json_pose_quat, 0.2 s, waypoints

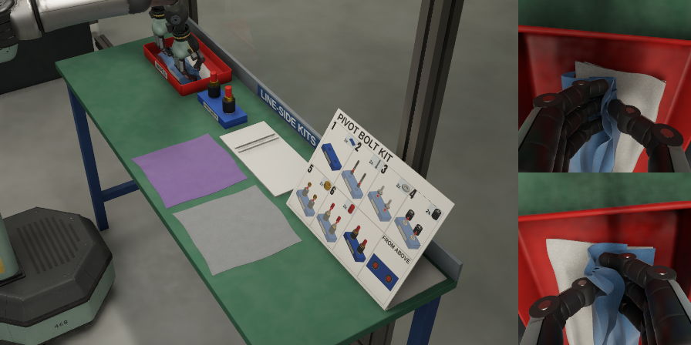R 662 -105 35, 18 0 -98, -98 3 -18, 0, tips 0 -8 143, 23 4 144, 0 9 148, -23 2 144. L 669 72 34, 17 0 -99, 99 -1 17, 2, tips 0 12 144, 23 -5 145, 0 -8 147, -23 -2 145. Base. Camera -166 -1887 1224, 40 65 -64, 85 -52 0
{"right": {"position": [0.662, -0.105, 0.035], "rotation": [0.064, -0.695, 0.713, -0.062], "gripper": 0.000, "thumb": [0.000, -0.008, 0.143], "index": [0.023, 0.004, 0.144], "middle": [0.000, 0.009, 0.148], "ring": [-0.023, 0.002, 0.144]}, "left": {"position": [0.669, 0.072, 0.034], "rotation": [0.060, 0.707, 0.702, 0.058], "gripper": 0.002, "thumb": [0.000, 0.012, 0.144], "index": [0.023, -0.005, 0.145], "middle": [0.000, -0.008, 0.147], "ring": [-0.023, -0.002, 0.145]}, "base": [0.000, 0.000, 0.000]}

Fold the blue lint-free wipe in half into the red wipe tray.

{"right": {"position": [0.668, -0.106, 0.033], "rotation": [0.065, -0.695, 0.713, -0.063], "thumb": [0.000, 0.002, 0.138], "index": [0.023, 0.004, 0.143], "middle": [0.000, -0.004, 0.142], "ring": [-0.023, 0.001, 0.143]}, "left": {"position": [0.674, 0.072, 0.032], "rotation": [0.060, 0.707, 0.702, 0.059], "gripper": 0.000, "thumb": [0.000, 0.000, 0.138], "index": [0.023, -0.002, 0.144], "middle": [0.000, 0.002, 0.143], "ring": [-0.023, 0.001, 0.143]}}
